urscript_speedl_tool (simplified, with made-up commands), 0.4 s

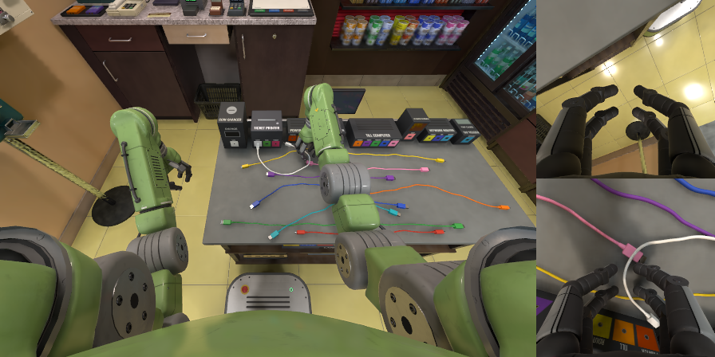R 169 639 522, 3 100 -8, -93 0 -37, 21, tips 18 -18 147, 18 18 147, -18 19 147, -18 -19 147. L -311 579 349, 3 100 -2, -50 0 -87, 21, tips 18 18 147, 18 -18 146, -18 -18 147, -18 18 147. Base. Head 0 58. Camera 660, 0 85 53, 100 0 0

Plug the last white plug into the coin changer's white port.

right: speedl(in_tool([0.000, 0.000, 0.000, 0.00, 0.00, 0.00]), a=5)
right: rq_move(231)
right: set_thumb([0.000, 0.012, 0.000])
right: set_index([0.000, -0.012, -0.001])
right: set_middle([0.000, -0.012, 0.000])
right: set_ring([0.000, 0.012, 0.000])
left: speedl(in_tool([0.000, 0.000, 0.000, 0.00, 0.00, 0.00]), a=5)
left: rq_move(212)
left: set_thumb([0.000, 0.000, 0.000])
left: set_index([0.000, 0.000, 0.000])
left: set_middle([0.000, 0.000, 0.000])
left: set_ring([0.000, 0.000, 0.000])
set_base([0.000, 0.000, 0.000])
set_head([0.00, 0.00])
